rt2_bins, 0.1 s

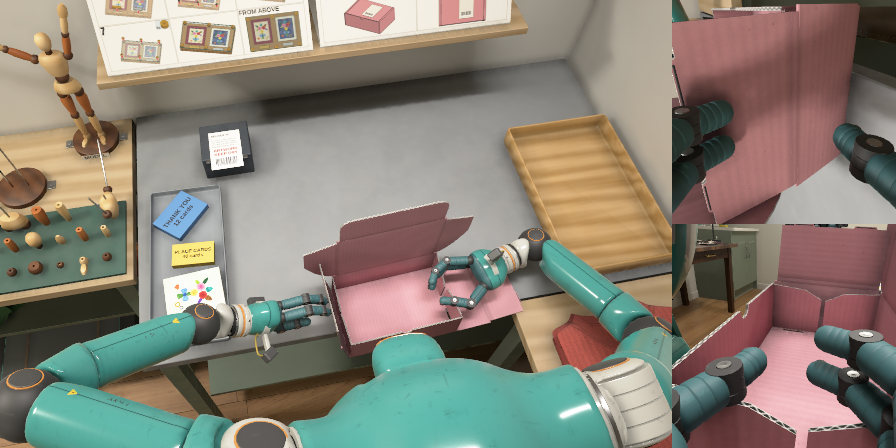R 343 -148 861, -26 96 -7, 96 26 10, 25, tips 0 -19 143, 12 26 146, -12 21 146. L 334 123 891, 11 -86 -49, 5 50 -87, 59, tips 0 39 145, 12 -38 147, -12 -38 146. Base. Camera -94 170 1944, 51 -11 -85, -20 -98 1

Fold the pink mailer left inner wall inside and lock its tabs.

0 128 128 128 128 128 128 183 128 128 128 128 128 128 128 128 128 129 127 128 128 128 128 134 128 128 128 128 128 128 128 128 128 128 128 128
